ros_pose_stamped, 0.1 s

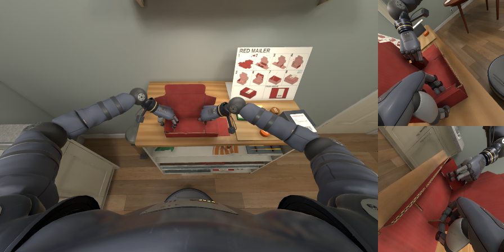R 536 -97 911, 37 0 -93, 0 100 0, 0, tips 17 41 106, 19 56 107, 6 45 63, -10 43 56, -22 42 51. L 494 111 919, -3 1 -100, -1 100 1, 32, tips 15 -25 124, 23 -72 125, 7 -73 125, -10 -41 63, -21 -39 57. Base. Head 0 57. Camera 119 0 1496, 54 0 -84, 0 -100 0
right_pose: {position: {x: 0.5355, y: -0.0968, z: 0.9106}, orientation: {x: -0.001, y: 0.982, z: 0.000, w: 0.187}}
right_gripper: {position: 0.0000}
right_thumb: {thumb_x: 0.0170, thumb_y: 0.0414, thumb_z: 0.1056}
right_index: {index_x: 0.0187, index_y: 0.0557, index_z: 0.1068}
right_middle: {middle_x: 0.0063, middle_y: 0.0450, middle_z: 0.0626}
right_ring: {ring_x: -0.0101, ring_y: 0.0431, ring_z: 0.0556}
right_little: {little_x: -0.0219, little_y: 0.0416, little_z: 0.0511}
left_pose: {position: {x: 0.4942, y: 0.1112, z: 0.9188}, orientation: {x: 0.005, y: -1.000, z: -0.007, w: 0.017}}
left_gripper: {position: 0.0321}
left_thumb: {thumb_x: 0.0151, thumb_y: -0.0254, thumb_z: 0.1238}
left_index: {index_x: 0.0234, index_y: -0.0722, index_z: 0.1245}
left_middle: {middle_x: 0.0065, middle_y: -0.0728, middle_z: 0.1246}
left_ring: {ring_x: -0.0098, ring_y: -0.0414, ring_z: 0.0633}
left_little: {little_x: -0.0211, little_y: -0.0392, little_z: 0.0572}
base: {forward: 0.0000, left: 0.0000, turn_left: 0.000}
head: {pan: -0.002, tilt: 0.998}

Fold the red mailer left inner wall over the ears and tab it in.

right_pose: {position: {x: 0.5366, y: -0.0988, z: 0.9068}, orientation: {x: 0.003, y: 0.983, z: -0.001, w: 0.186}}
right_thumb: {thumb_x: 0.0188, thumb_y: 0.0606, thumb_z: 0.0932}
right_index: {index_x: 0.0249, index_y: 0.0336, index_z: 0.0869}
right_ring: {ring_x: -0.0102, ring_y: 0.0434, ring_z: 0.0554}
right_little: {little_x: -0.0215, little_y: 0.0416, little_z: 0.0511}
left_pose: {position: {x: 0.4951, y: 0.1107, z: 0.9207}, orientation: {x: 0.004, y: -0.999, z: 0.041, w: 0.026}}
left_gripper: {position: 0.0143}
left_thumb: {thumb_x: 0.0161, thumb_y: -0.0313, thumb_z: 0.1229}
left_index: {index_x: 0.0228, index_y: -0.0674, index_z: 0.1250}
left_middle: {middle_x: 0.0057, middle_y: -0.0672, middle_z: 0.1243}
left_ring: {ring_x: -0.0097, ring_y: -0.0411, ring_z: 0.0622}
left_little: {little_x: -0.0211, little_y: -0.0392, little_z: 0.0562}
base: {forward: -0.0001, left: 0.0000, turn_left: 0.000}
